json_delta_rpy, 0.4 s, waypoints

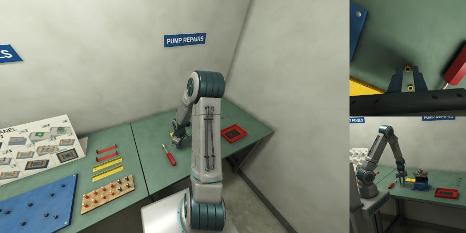R 454 -77 25, 0 0 -100, -63 78 0, 21. Base. Head -20 41. Camera 3 121 727, 71 -26 -66, -35 -94 0

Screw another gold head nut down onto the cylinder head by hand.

{"arm": {"position": {"x": 0.2, "y": 0.0, "z": -14.7}, "rotation": {"roll": -0.1, "pitch": -0.3, "yaw": -0.3}}}
